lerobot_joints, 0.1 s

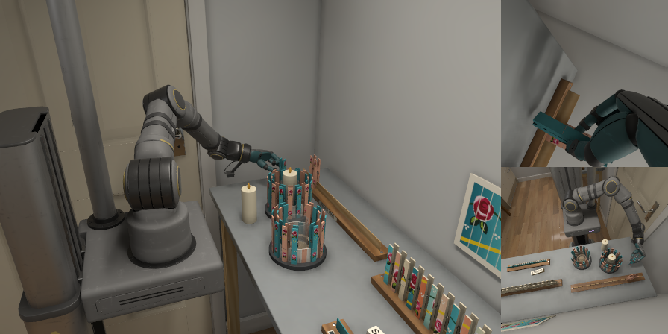R joints -79 63 -26 81 -70 55 65, 475 334 68, 54 -74 -40, 83 56 9, 3, tips 15 28 104, 16 48 105, 5 38 53. Torso joints 587. Base. Camera 38 -751 634, 27 86 -43, 95 -30 -2
{"j1.pos": -79.2, "j2.pos": 63.0, "j3.pos": -26.2, "j4.pos": 80.9, "j5.pos": -69.9, "j6.pos": 55.2, "j7.pos": 64.5, "grip.pos": 3, "thumb_x.pos": 14.6, "thumb_y.pos": 27.8, "thumb_z.pos": 104.0, "index_x.pos": 15.5, "index_y.pos": 48.3, "index_z.pos": 105.4, "middle_x.pos": 5.2, "middle_y.pos": 37.5, "middle_z.pos": 53.2, "t1.pos": 586.7, "forward.pos": 0.0, "left.pos": 0.0, "turn_left.pos": 0.0}

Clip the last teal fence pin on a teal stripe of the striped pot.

{"j1.pos": -78.5, "j2.pos": 65.0, "j3.pos": -25.5, "j4.pos": 78.7, "j5.pos": -69.3, "j6.pos": 56.2, "j7.pos": 62.1, "grip.pos": 1, "thumb_x.pos": 16.0, "thumb_y.pos": 42.7, "thumb_z.pos": 98.9, "index_x.pos": 15.8, "index_y.pos": 35.1, "index_z.pos": 100.0, "middle_x.pos": 5.2, "middle_y.pos": 37.0, "middle_z.pos": 53.9, "t1.pos": 586.7, "forward.pos": -0.2, "left.pos": 0.0, "turn_left.pos": 0.0}
